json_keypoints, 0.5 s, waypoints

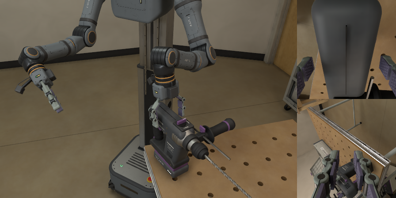R 645 16 222, 29 80 -52, -53 -33 -79, 24. L 482 387 197, 10 19 -98, -90 43 -1, 100. Camera 1157 708 802, -71 -42 -57, -51 86 0
{"right": {"points": [610.7, -79.9, 285.2, 656.8, 23.3, 239.4, 633.8, 9.1, 205.0]}, "left": {"points": [469.6, 363.8, 313.9, 427.5, 412.4, 196.2, 535.6, 360.8, 197.2]}}

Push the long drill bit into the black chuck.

{"right": {"points": [610.9, -80.0, 285.1, 657.0, 23.2, 239.3, 634.0, 9.0, 205.0]}, "left": {"points": [455.7, 334.7, 341.7, 429.1, 413.6, 236.7, 536.9, 361.5, 238.4]}}
